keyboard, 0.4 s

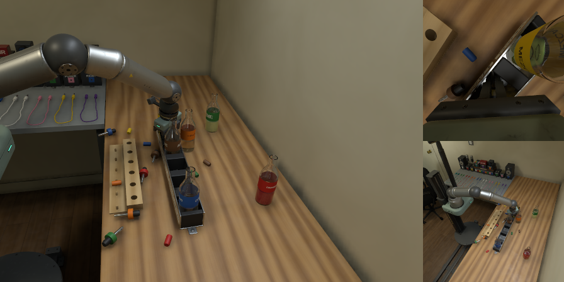R -123 632 980, -8 99 14, 50 -8 86, 8. Base. Camera 655, 5 53 85, 100 -9 0

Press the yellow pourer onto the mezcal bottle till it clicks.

> r20 s1 x8
